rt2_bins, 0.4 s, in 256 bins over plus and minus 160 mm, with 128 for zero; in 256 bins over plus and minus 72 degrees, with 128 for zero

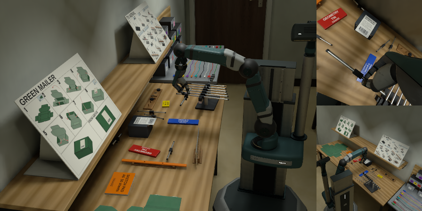R 97 -418 212, 4 60 -80, -5 -80 -60, 0, tips 15 38 124, 16 56 125, 7 45 62. Base. Camera 1748 112 1025, -82 -35 -45, -36 93 -7

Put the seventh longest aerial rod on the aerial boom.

0 127 128 128 128 128 128 255 128 128 128 128 128 128 128 128 128 128 128 113
